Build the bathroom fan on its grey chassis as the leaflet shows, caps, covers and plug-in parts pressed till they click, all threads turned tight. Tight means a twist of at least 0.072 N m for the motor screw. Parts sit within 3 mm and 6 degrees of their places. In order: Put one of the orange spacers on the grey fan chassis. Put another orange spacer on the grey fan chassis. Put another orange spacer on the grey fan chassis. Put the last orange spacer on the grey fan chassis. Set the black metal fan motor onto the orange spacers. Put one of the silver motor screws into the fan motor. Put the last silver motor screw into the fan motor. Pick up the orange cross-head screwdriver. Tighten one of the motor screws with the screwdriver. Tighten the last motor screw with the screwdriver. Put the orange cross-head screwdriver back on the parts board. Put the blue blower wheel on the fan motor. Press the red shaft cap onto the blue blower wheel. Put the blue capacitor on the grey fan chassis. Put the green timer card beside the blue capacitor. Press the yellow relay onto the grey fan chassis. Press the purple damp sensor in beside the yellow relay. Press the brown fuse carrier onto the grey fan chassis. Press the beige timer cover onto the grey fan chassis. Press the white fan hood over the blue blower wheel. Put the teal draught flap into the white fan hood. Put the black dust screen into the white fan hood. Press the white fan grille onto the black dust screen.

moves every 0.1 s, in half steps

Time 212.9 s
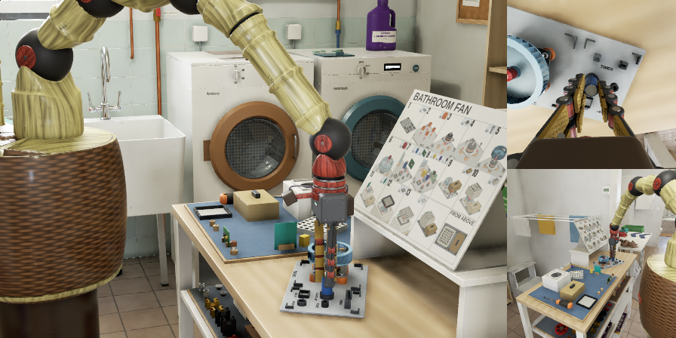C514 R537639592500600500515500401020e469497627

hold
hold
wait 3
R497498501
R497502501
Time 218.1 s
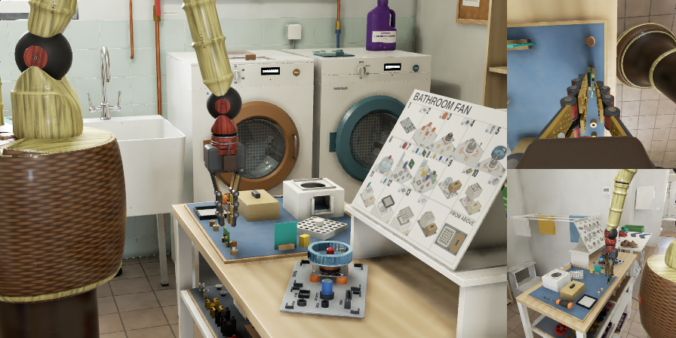C514 R484634670500600500404500471012e448465670

R496530505
R497524501500500500500
R498514499
hold
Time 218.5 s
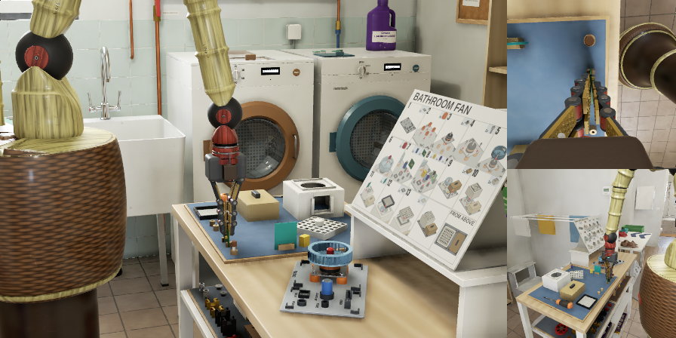C514 R484639670500600500404500471002e452470670

hold
hold
R497496501
hold
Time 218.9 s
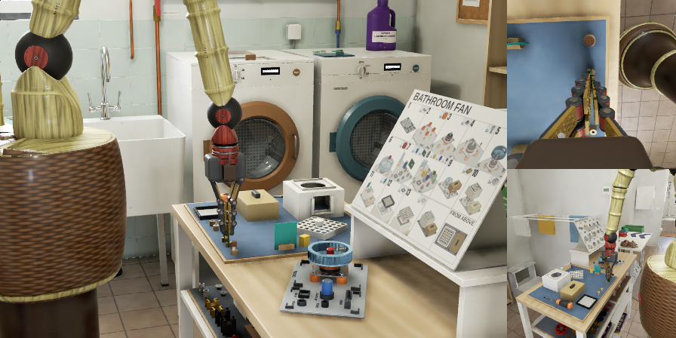C514 R484638670500600500404500471001e452470670

hold
R497484501
R498472499
R498456495
R501446485
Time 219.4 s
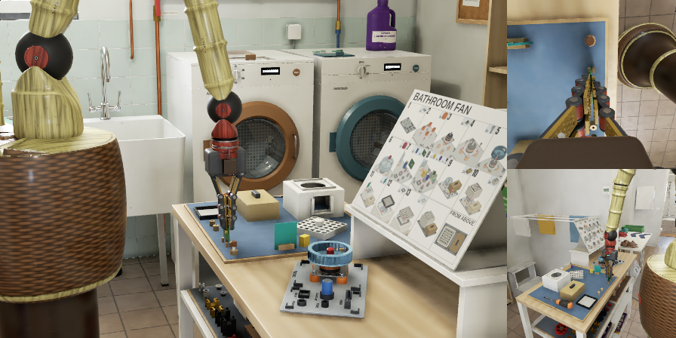C514 R484634670500600500404500471001e449466670

R508442469500504500500
R518446449499506502500
R528456427499510502500
R537468412500512500500
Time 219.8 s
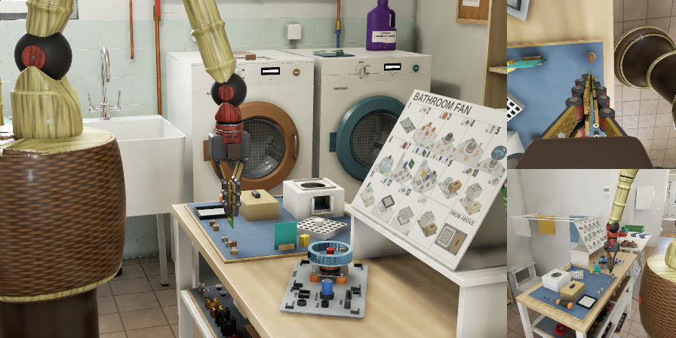C514 R488623660500600501403500475001e444459664

R544482403498514499500
R547490401497514501500
R551496402497514501500
R554496404498514499500
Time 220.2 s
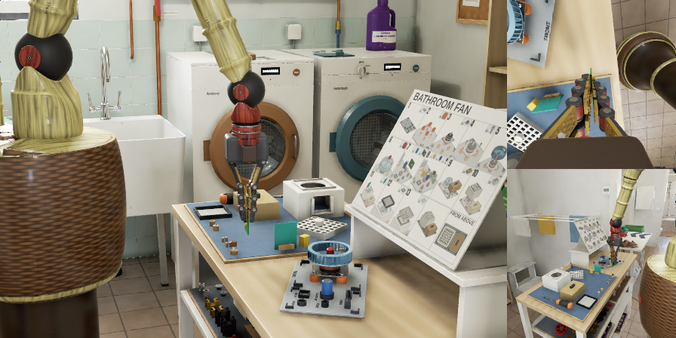C514 R498621639500600501401500484001e447462653

R558498406496516498500
R562498407496516498500
R564498411498514499500
R568496413498514499500
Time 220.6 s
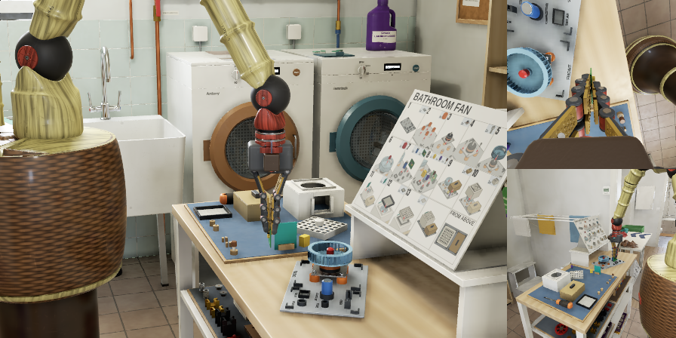C514 R511621620500600501400500495001e452468643

R571496416498514499500
R573498420498514499500
R576498423499514497500
R580498425499514497500
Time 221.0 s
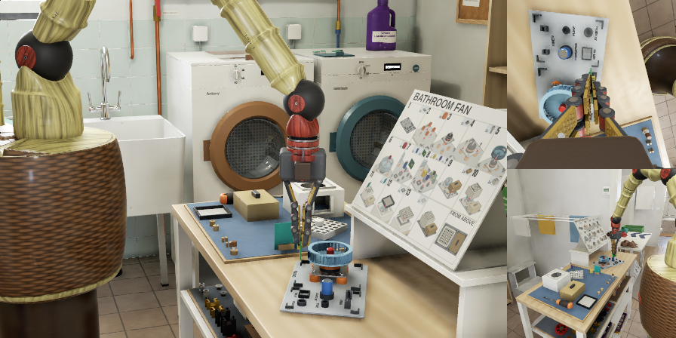C514 R527621603499600501400499506001e460478634

R580504429499514497500
R577514435498514499500
R567530448497512496500
R551540462497508496500
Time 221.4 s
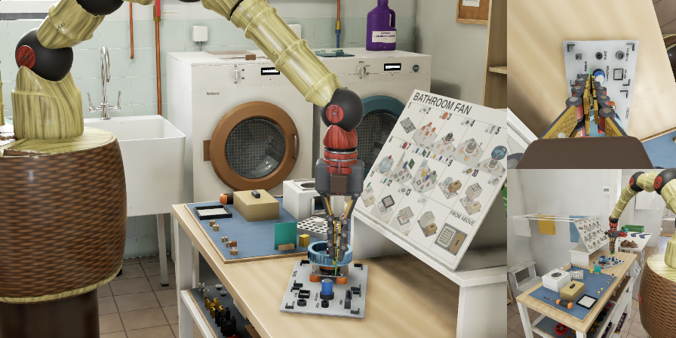C514 R543625589499600501401499515001e468493627

R527542480
R511536492
R500520500499500497500
hold
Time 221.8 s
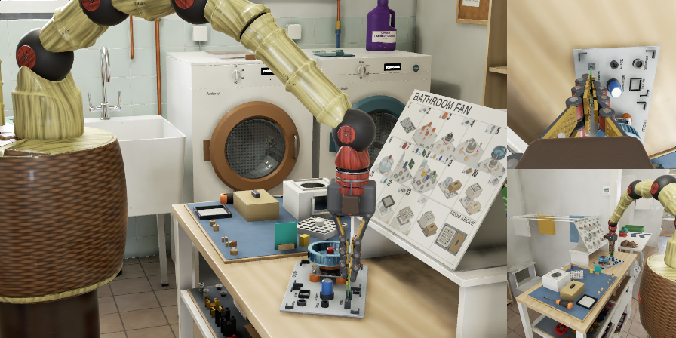C514 R547633586500600500401500517001e471502625

hold
hold
hold
R498498499
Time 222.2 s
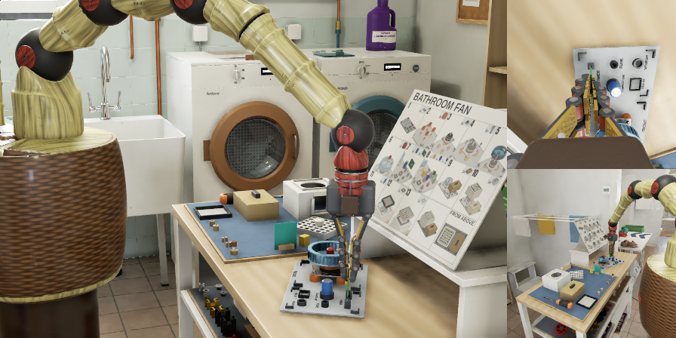C514 R547633586500600500401500517001e471502625

R497500501
R496502500
hold
R496500498
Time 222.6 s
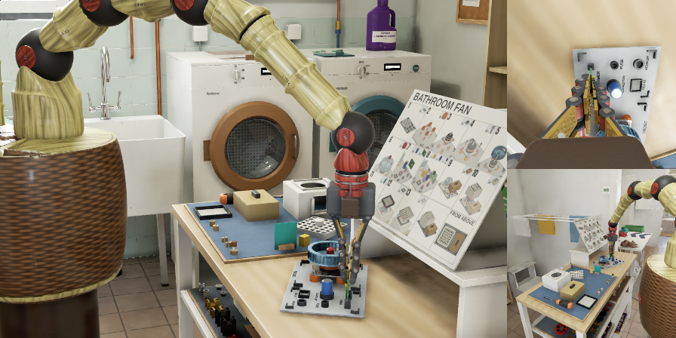C514 R547634586500600500401500517001e471502625

R498500499
R497502501
R497502501
R497504501
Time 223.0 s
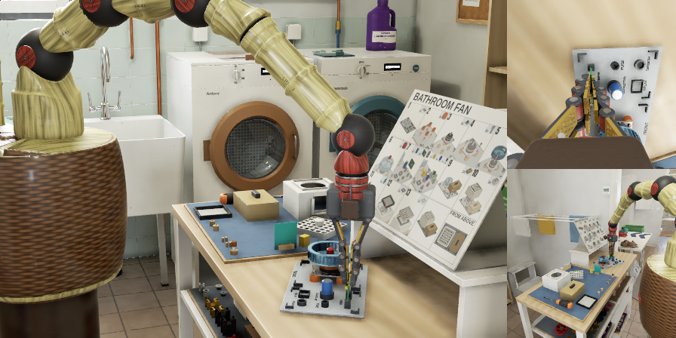C514 R547635585500600500401500517001e472503624

R496504500
R496504500
R497504501
R497506501
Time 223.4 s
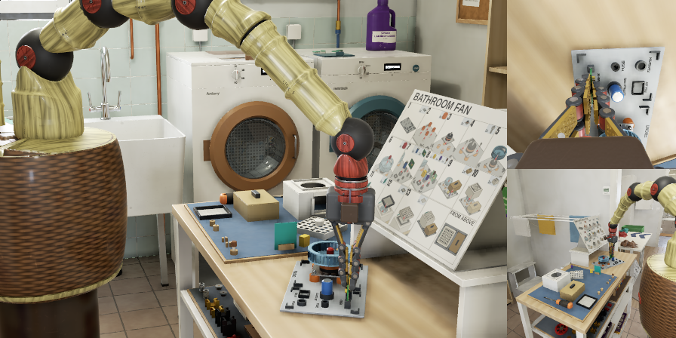C514 R547637585500600500401500517001e472505624

R497506501
R496506500
R496504500
R496502500
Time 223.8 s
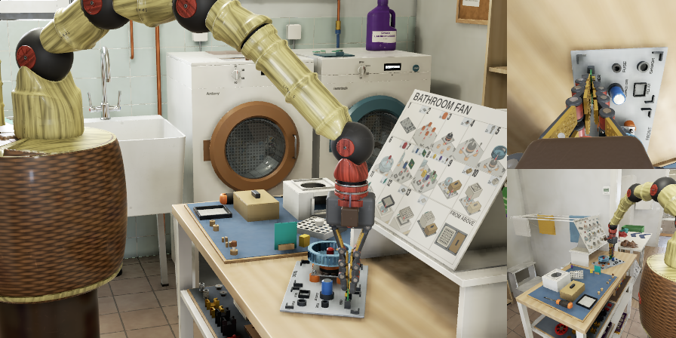C514 R547639585500600500401500517001e472506624

R497498501
hold
hold
R497498501500500500510
R497496501500500500507
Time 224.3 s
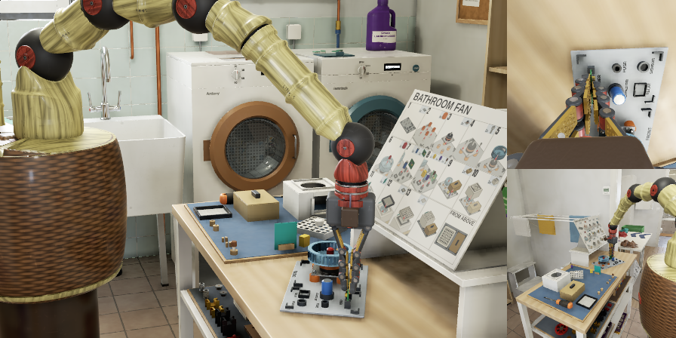C514 R547639585500600500401500517001e472506624

hold
hold
hold
hold
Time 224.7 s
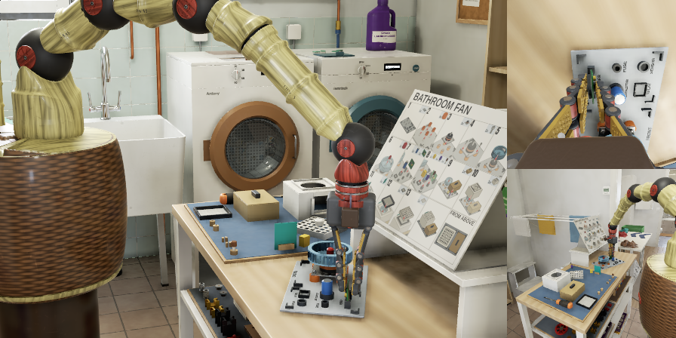C514 R548639585500600500401500517013e472506624

hold
hold
hold
hold
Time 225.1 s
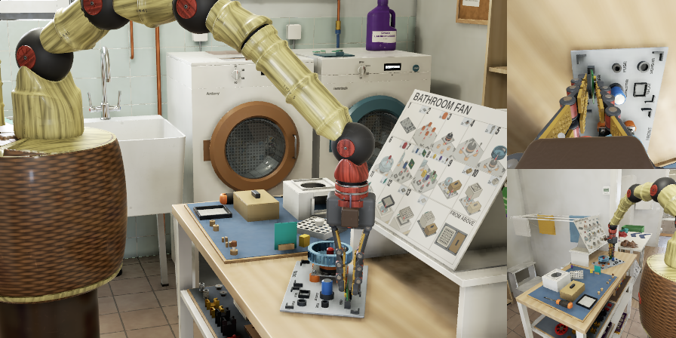C514 R548639585500600500401500517013e472506624

R496494500
hold
hold
hold
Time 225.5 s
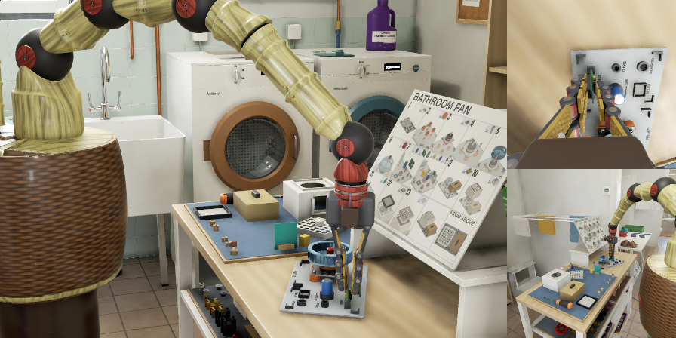C514 R547639585500600500401500517013e472506624

R496480503
R496460505
R494444517500502500500
R491440533500506500513
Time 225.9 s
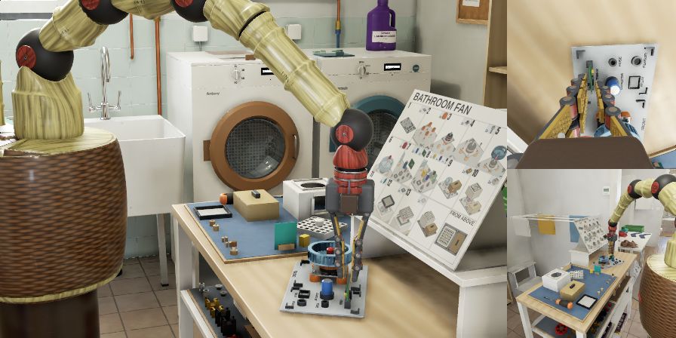C514 R547631588500600500402500518013e471501625

R485446559500512500500
R482454580500516500500
R476470597502520501500
R478476602502522501500
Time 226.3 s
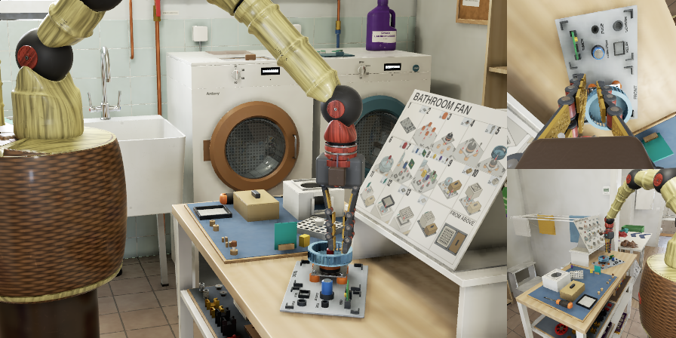C514 R543623605501600500405501530019e468488634

R475486605502522501500
R476488606500522500500
R475490608502524501500
R475490608502524501500
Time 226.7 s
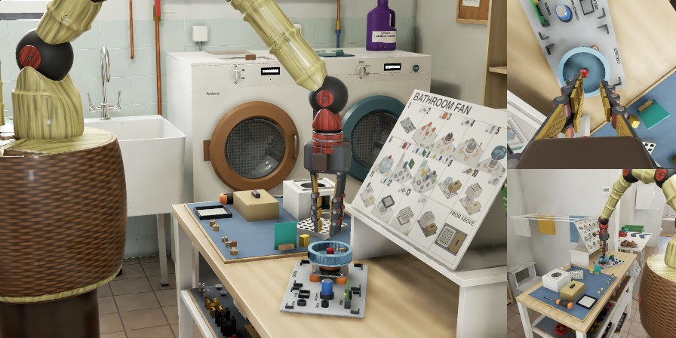C514 R539622627500600500411501546026e466480646

R476490606502522501500
R474492607502522501500
R476492606502522501500
R476498606502522501500
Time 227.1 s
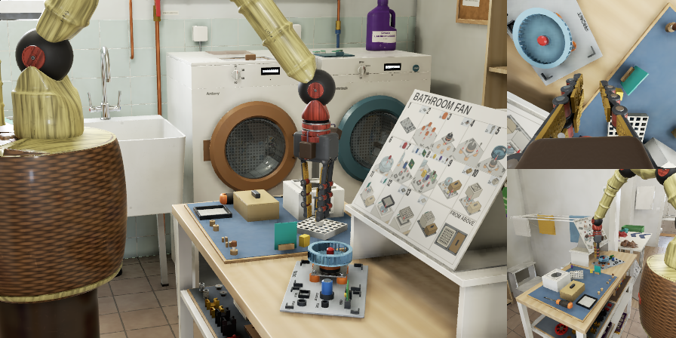C514 R535621650500600499420500559026e464475658

R478510598502522501500
R479524585502518501500
R485540564503514499500
R488552545503508499500
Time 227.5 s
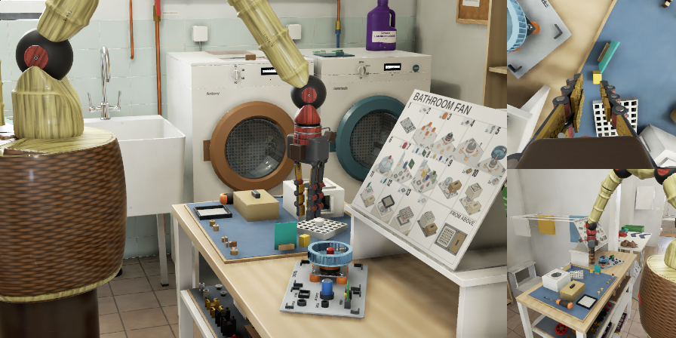C514 R532628666500600500427500569026e465476668

R490550526
R495538511
R496518503
hold
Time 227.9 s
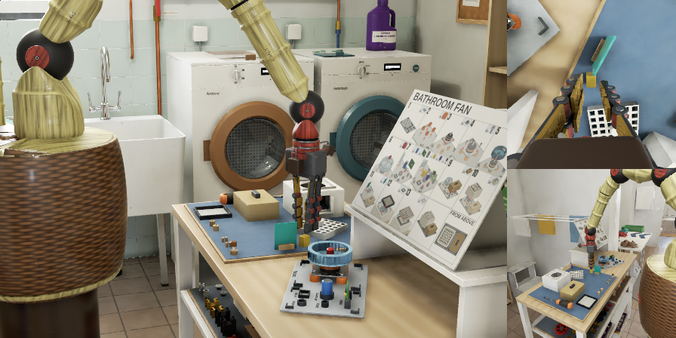C514 R531635668500600500428500569026e468482669

R496496500
hold
hold
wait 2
R498498499
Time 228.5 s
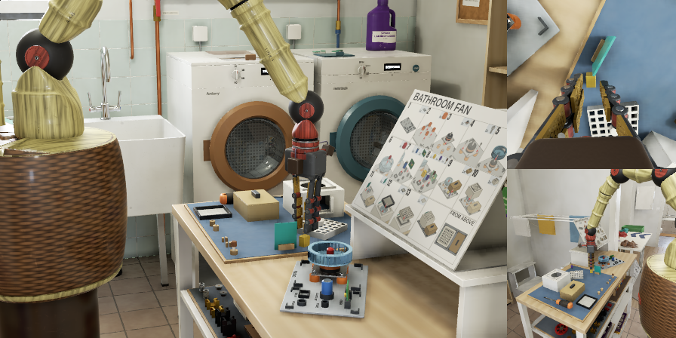C514 R531635668500600501428500569026e468482669

hold
hold
hold
R496506498
R496516498
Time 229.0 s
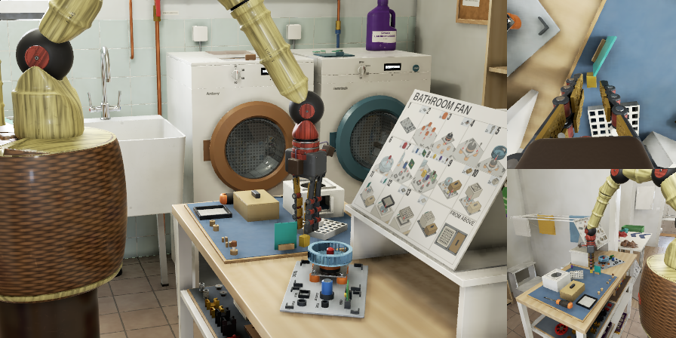C514 R531636668500600501428500569026e468482669

R496522498
R498520499498500499481
R497520501
R497516501
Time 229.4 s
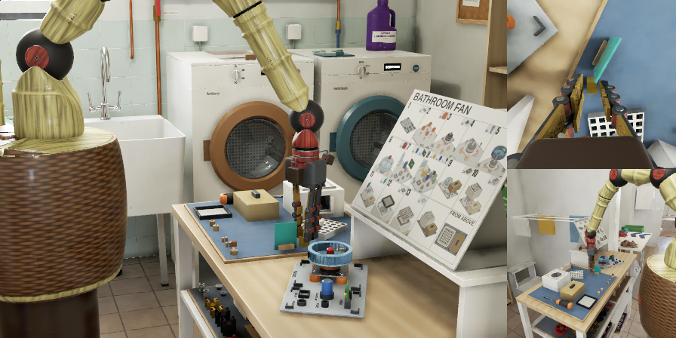C514 R531641668500600500428500569026e470486669

R497508501
hold
R496496500
hold
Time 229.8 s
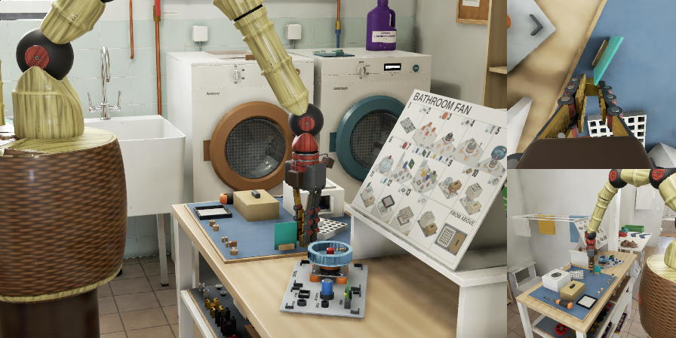C514 R531643668500600500428500569017e471487669

hold
hold
R498478499
R499456497
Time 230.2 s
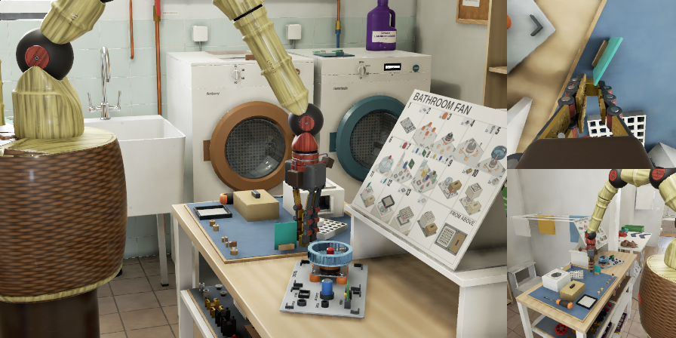C514 R531642668500600500428500569016e470486669

R502430490
R502418481502498501500
R509418467502494501500
R514428451500490500500
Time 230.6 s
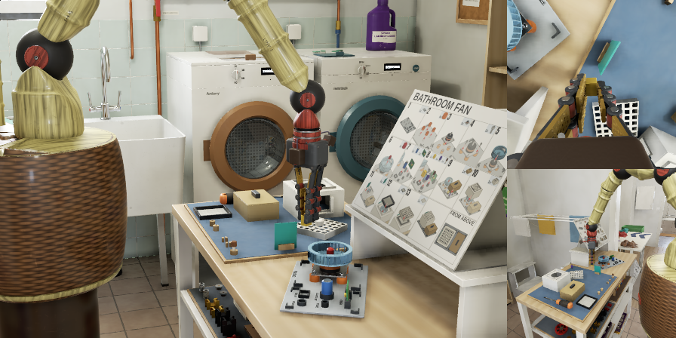C514 R532627664501600501426500568016e465476667

R517444435499484502500
R519458423499480502500
R517476408500478500500
R511488397498476499500
